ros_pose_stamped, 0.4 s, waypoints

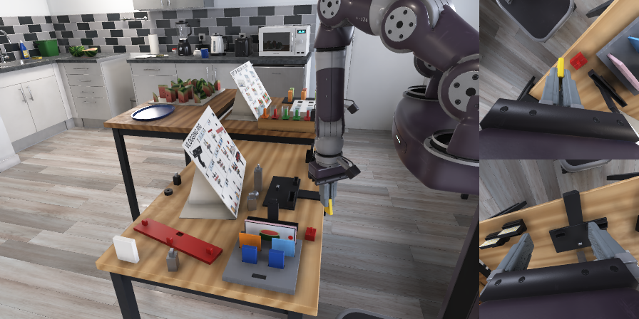R 336 -242 193, 0 0 -100, 0 100 0, 94. L 289 6 121, -6 -4 -100, 81 58 -7, 9. Base. Camera 255 771 607, 33 -84 -43, -94 -34 -3
right_pose: {position: {x: 0.3358, y: -0.2415, z: 0.1926}, orientation: {x: 0.000, y: -1.000, z: 0.000, w: 0.001}}
right_gripper: {position: 0.0940}
left_pose: {position: {x: 0.2890, y: 0.0064, z: 0.1208}, orientation: {x: -0.459, y: -0.887, z: 0.031, w: 0.019}}
left_gripper: {position: 0.0087}
base: {forward: 0.0000, left: 0.0000, turn_left: 0.000}

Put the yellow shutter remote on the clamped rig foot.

right_pose: {position: {x: 0.3360, y: -0.2418, z: 0.1924}, orientation: {x: 0.000, y: -1.000, z: 0.000, w: 0.001}}
left_pose: {position: {x: 0.2303, y: -0.0931, z: 0.1025}, orientation: {x: -0.670, y: -0.740, z: 0.057, w: 0.007}}
left_gripper: {position: 0.0003}
